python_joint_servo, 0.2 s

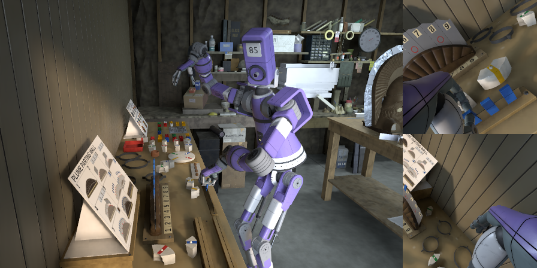R joints 128 81 -49 112 -84 112 -149, 337 -371 536, 0 1 -100, 100 0 0, 96, tips 15 -12 123, 21 106 124, 4 106 125, -13 107 122. L joints 75 28 -106 121 5 -79 91, 359 -18 37, 8 -2 -100, -95 30 -9, 0, tips 18 -37 106, 19 -53 108, 7 -43 72, -10 -41 63. Torso joints 484. Base. Camera 986 1230 737, -41 -87 -28, -90 43 1
right.servo_j([2.230, 1.417, -0.857, 1.952, -1.462, 1.952, -2.600])
right.gripper.move(0.096)
right.move_thumb(0.015, -0.012, 0.123)
right.move_index(0.021, 0.106, 0.124)
right.move_middle(0.004, 0.106, 0.125)
right.move_ring(-0.013, 0.107, 0.122)
left.servo_j([1.308, 0.483, -1.843, 2.110, 0.084, -1.387, 1.590])
left.gripper.move(0.000)
left.move_thumb(0.018, -0.037, 0.106)
left.move_index(0.019, -0.053, 0.108)
left.move_middle(0.007, -0.043, 0.072)
left.move_ring(-0.010, -0.041, 0.063)
torso.move(0.484)
base.move(0.000, 0.000, 0.000)

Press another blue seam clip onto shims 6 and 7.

right.servo_j([2.229, 1.418, -0.857, 1.952, -1.462, 1.951, -2.600])
left.servo_j([1.342, 0.490, -1.819, 2.149, 0.132, -1.412, 1.573])
left.move_thumb(0.019, -0.052, 0.097)
left.move_index(0.022, -0.039, 0.098)
left.move_middle(0.007, -0.043, 0.069)
left.move_ring(-0.010, -0.041, 0.061)
